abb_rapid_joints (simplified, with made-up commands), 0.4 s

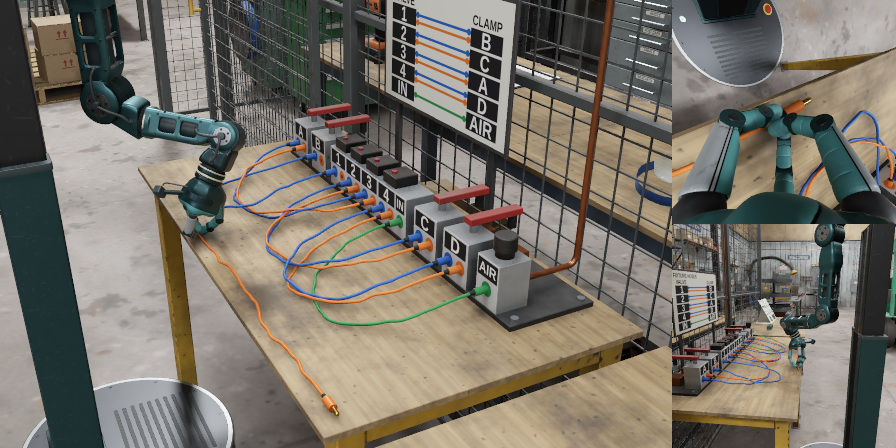R joints 38 -7 89 -22 -105 -96, 205 -89 838, -10 48 -87, 68 67 29, 8, tips 0 -12 151, -10 -6 134, -12 7 152. Torso joints 837. Base. Camera -164 -1637 1605, 37 82 -44, 91 -42 -2
MoveAbsJ [37.7,-6.9,89.5,-22.1,-104.6,-95.6], v10, fine, tool0;
g_MoveTo 7.6;
Set_thumb [0.0,-11.6,151.2];
Set_index [-9.6,-5.6,133.8];
Set_middle [-11.8,6.8,152.3];
Set_torso [836.8];
Set_base [0.0,0.0,0.0];

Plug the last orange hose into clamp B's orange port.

MoveAbsJ [37.6,-6.9,88.9,-22.0,-104.0,-95.2], v10, fine, tool0;
g_MoveTo 0.0;
Set_thumb [0.0,7.1,142.7];
Set_index [-9.3,-4.9,133.5];
Set_middle [6.2,-3.2,140.3];
